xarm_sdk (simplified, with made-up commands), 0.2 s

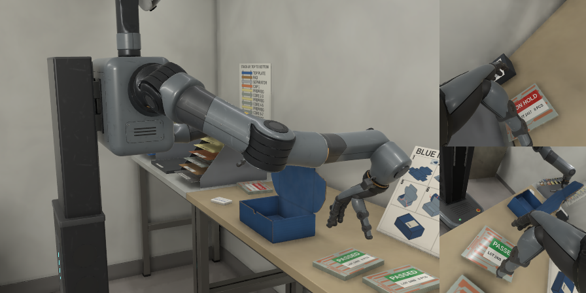R 530 -341 908, 0 0 -100, -19 98 0, 96, tips 17 -13 122, 29 104 124, 6 107 125, -18 107 121. L 676 427 906, -1 0 -100, -99 16 1, 96, tips 17 36 108, 32 -130 106, 6 -131 107, -20 -130 104. Base. Camera -259 -1274 1344, 40 90 -18, 91 -41 -2
right.set_servo_cartesian([530.0, -341.5, 907.5, 179.7, 0.0, -168.8])
right.set_gripper_position(850)
right.move_thumb(16.8, -12.9, 121.8)
right.move_index(28.9, 104.2, 124.1)
right.move_middle(5.6, 107.0, 124.9)
right.move_ring(-18.0, 107.2, 121.4)
left.set_servo_cartesian([676.4, 426.8, 906.2, 179.5, 0.1, -99.0])
left.set_gripper_position(850)
left.move_thumb(17.2, 35.8, 107.5)
left.move_index(31.8, -129.5, 106.1)
left.move_middle(5.6, -131.4, 107.4)
left.move_ring(-20.5, -130.4, 104.5)
base.move(0.0, 0.0, 0.0)

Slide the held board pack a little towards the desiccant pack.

right.set_servo_cartesian([530.2, -341.5, 907.4, 179.7, 0.0, -168.8])
right.move_thumb(16.8, -13.2, 121.7)
right.move_index(29.6, 106.3, 123.8)
right.move_middle(5.6, 106.6, 124.7)
right.move_ring(-18.3, 107.1, 121.5)
left.set_servo_cartesian([676.0, 426.9, 901.1, 179.5, 0.1, -99.0])
left.move_thumb(17.2, 32.8, 109.5)
left.move_index(31.3, -126.0, 109.6)
left.move_middle(5.6, -127.4, 110.9)
left.move_ring(-20.0, -126.4, 107.5)
